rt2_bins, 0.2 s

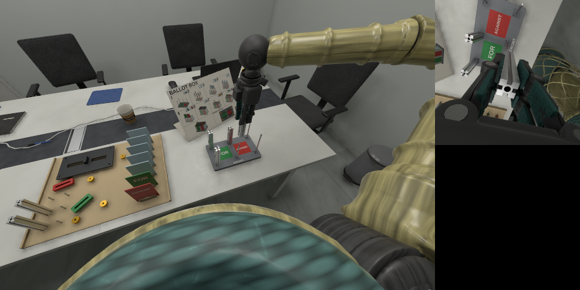R 549 -239 302, 0 0 -100, -100 -8 0, 21. Base. Head -15 51. Camera 123 -20 709, 61 -16 -78, -26 -97 0

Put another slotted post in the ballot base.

0 127 128 109 128 128 128 254 128 128 128 128 128
